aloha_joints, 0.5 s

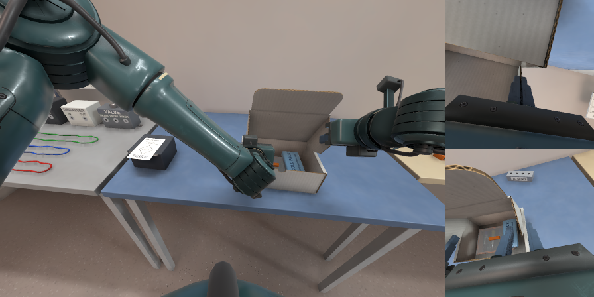R joints 135 71 -121 137 -120 72 76, 456 -276 1021, 76 -7 -65, -9 -100 1, 28. L joints 124 -8 -126 109 -137 74 132, 507 -72 970, 93 -9 -36, 10 100 0, 2. Torso joints 308. Base. Head 0 37. Camera 116 0 1250, 80 0 -60, 0 -100 0
[2.167, -0.134, -2.191, 1.900, -2.389, 1.289, 2.297, 0.02, 2.349, 1.241, -2.110, 2.392, -2.094, 1.256, 1.321, 0.25, 0.308, 0.000, 0.000, 0.000, 0.001, 0.649]

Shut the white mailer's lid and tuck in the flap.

[2.166, -0.143, -2.194, 1.896, -2.390, 1.301, 2.299, 0.00, 2.567, 1.233, -1.917, 2.189, -1.465, 1.460, 0.529, 0.38, 0.309, 0.000, 0.000, 0.000, 0.001, 0.649]
